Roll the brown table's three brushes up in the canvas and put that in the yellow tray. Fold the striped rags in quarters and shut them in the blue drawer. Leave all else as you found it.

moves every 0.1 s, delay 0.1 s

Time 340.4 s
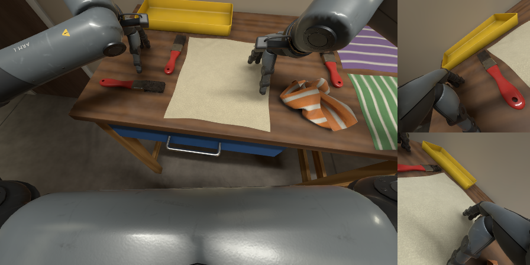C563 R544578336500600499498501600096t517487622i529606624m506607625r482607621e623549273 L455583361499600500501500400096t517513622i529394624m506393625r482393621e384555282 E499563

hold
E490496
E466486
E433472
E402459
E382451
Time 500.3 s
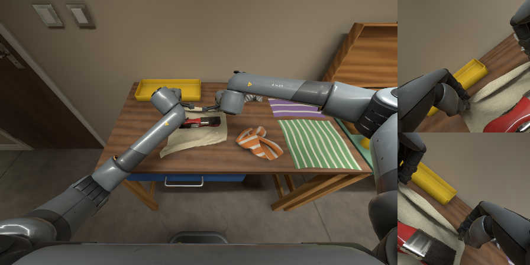C552 R526624383500596526501474596000t515540623i524549624m506545624r487548621e596553302 L477622385500596527499527404000t516464624i524450625m506451625r487452621e425609280 E500552

R500498492505500500500 L499498489505500500500
R500498492505500500500 L500498489505500500500
R500499491505500500500 L500498488505500500500
R500499491505500500500 L500499488505500500500
R500500491505500500500 L500500488504500500500
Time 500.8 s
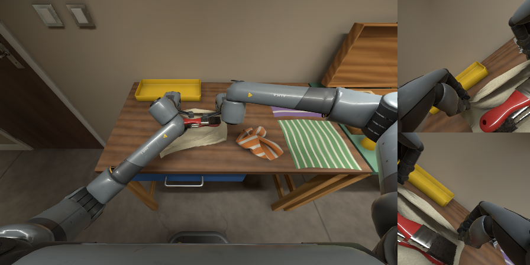C552 R526623379500593535501465593000t515540623i524549624m506545624r487548621e599554299 L477621379500593536499536407000t516464624i524450625m506451625r487452621e422612272 E500552

R500500492504500500500 L500501489504500500500e494503489
R500501492503500500500 L499502489504500500500
R500501492503500500500 L499503489503500500500
R499501493503500500500e500494501 L500503492502500500500
R500501496e495486505 L500502495
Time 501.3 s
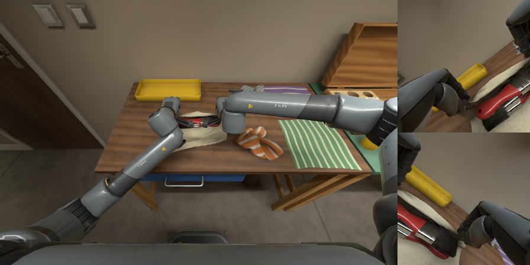C552 R526624375500591542501458591000t515540623i524549624m506545624r487548621e600555299 L477622373500591542499542409000t516464624i524450625m506451625r487452621e419614266 E500552

Re496489504 L500501497501500500500
hold
hold
R501500499 L500500500
hold
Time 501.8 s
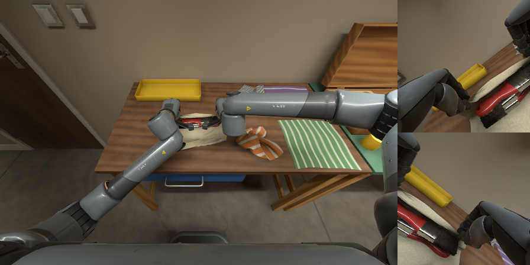C552 R526624375500591542501458591000t515540623i524549624m506545624r487548621e599552299 L477623373500590543499543410000t516464624i524450625m506451625r487452621e419614265 E500552

hold
hold
R500500499501500500500e497495502 L500500499
R500500497e496491503 L500500497
R499500496e495488505 L500501496501500500500
R500500495501500500500e493484505 L499501495
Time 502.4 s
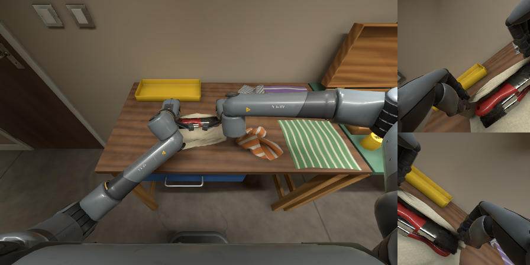C552 R526624374500590543501457590000t515540623i524549624m506545624r487548621e598548301 L477623372500590543499543410000t516464624i524450625m506451625r487452621e419615264 E500552

R500500494e492482505 L499501494501500500500
R500500494e491482505 L500501494501500500500
R500501494501500499500e490482505 L500501494501500500500
R500500494e489483505 L500501494
R500501494e490484504 L500502494501500500500
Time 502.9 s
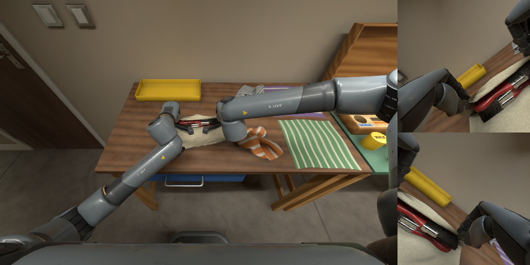C552 R526624371501590544501456590000t515540623i524549624m506545624r487548621e593539303 L477623369500589545499545411000t516464624i524450625m506451625r487452621e418615261 E500552

R500500495501500500500e490487504 L500501495
R500500496e492490503 L500501496
R500500497e494493502 L500500497
hold
hold
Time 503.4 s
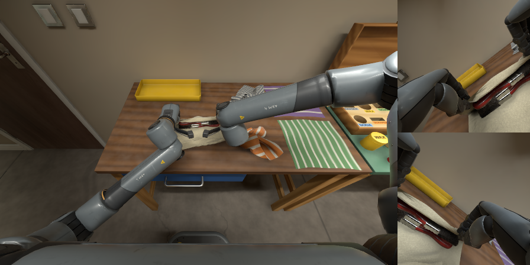C552 R526624369501589545501455589000t515540623i524549624m506545624r487548621e589534305 L477624367500589545499545411000t516464624i524450625m506451625r487452621e418616259 E500552

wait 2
R500500499499500500500 L499500499
R500500499498500500500 L499501499499500500500
R500500499498500500500 L500501499498500500500
R501501499498500500500 L500501499497500500500
R501501499498500500500 L500501498
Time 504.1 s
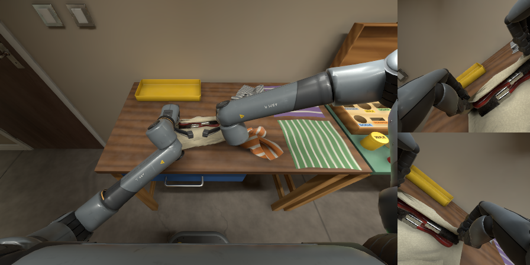C552 R526624368500590543501457590000t515540623i524549624m506545624r487548621e589534305 L477624366500590543499543410000t516464624i524450625m506451625r487452621e418616260 E500552

R500500499498500500500 L500500498498500500500
L500500499
hold
hold
hold
hold
